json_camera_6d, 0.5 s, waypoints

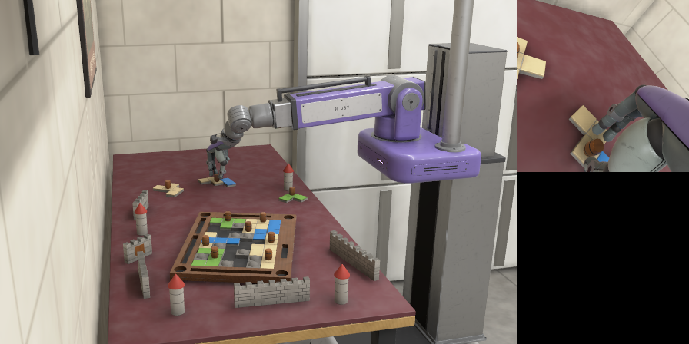R -135 4 2003, 1 95 32, -60 -25 76, 28, tips 15 26 122, 24 68 123, 6 70 123, -9 32 79, -18 32 70. Base. Camera 672, -1 -95 -32
{"arm": {"position": [-0.135, 0.004, 2.003], "rotation": [-0.797, 0.196, -0.571, -0.604, -0.250, 0.757], "gripper": 0.028, "thumb": [0.015, 0.026, 0.122], "index": [0.024, 0.068, 0.123], "middle": [0.006, 0.070, 0.123], "ring": [-0.009, 0.032, 0.079], "little": [-0.018, 0.032, 0.070]}, "base": [0.000, 0.000, 0.000]}

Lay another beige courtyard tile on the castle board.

{"arm": {"position": [-0.134, 0.012, 2.006], "rotation": [-0.797, 0.196, -0.571, -0.604, -0.250, 0.757], "gripper": 0.011, "thumb": [0.015, 0.035, 0.122], "index": [0.024, 0.059, 0.122], "middle": [0.006, 0.062, 0.123], "ring": [-0.009, 0.032, 0.078], "little": [-0.018, 0.032, 0.071]}, "base": [0.000, 0.000, 0.000]}
